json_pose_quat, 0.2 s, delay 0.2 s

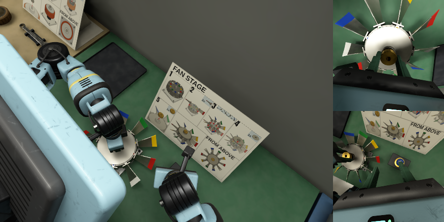R 432 -107 1091, 32 32 -89, 71 -70 0, 56. L 355 111 974, 0 0 -100, 35 94 0, 40. Base. Camera 262 -185 1828, 34 30 -89, 78 -62 9
{"right": {"position": [0.432, -0.107, 1.091], "rotation": [0.091, -0.898, -0.373, -0.214], "gripper": 0.056}, "left": {"position": [0.355, 0.111, 0.974], "rotation": [0.003, 0.180, 0.984, -0.002], "gripper": 0.040}, "base": [0.000, 0.000, 0.000]}

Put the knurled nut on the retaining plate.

{"left": {"position": [0.353, 0.110, 0.974], "rotation": [-0.001, 0.484, 0.875, -0.006], "gripper": 0.031}}
